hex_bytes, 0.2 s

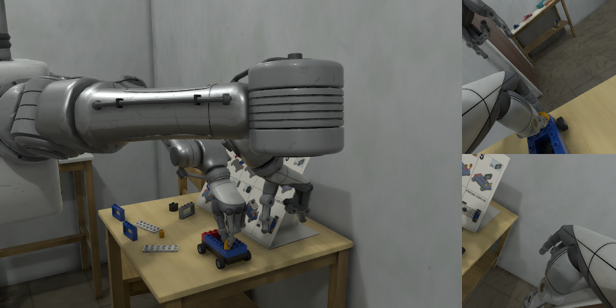R 112 371 874, -4 100 8, 88 0 47, 56, tips 11 2 134, 16 100 136, 7 47 80, -11 43 71. L -10 488 1031, 2 100 -5, -53 5 84, 0, tips 17 -40 133, 17 -64 135, 7 -48 68, -11 -46 60. Base. Camera 566, 0 25 97, 100 0 0

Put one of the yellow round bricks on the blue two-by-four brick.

80080080080080080077680080080080080080080080080080080080080A8038158027E8804FFF800800800800800800800800800800800800800800800
